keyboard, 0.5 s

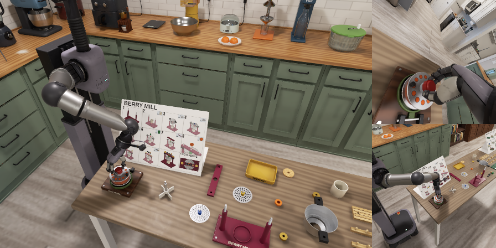R -300 827 690, 0 100 0, -75 0 -67, 23, tips 13 21 104, 20 56 105, 5 57 105, -8 36 46. Base. Camera 921, -1 64 77, 100 1 0

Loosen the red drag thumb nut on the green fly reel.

> q59 x15
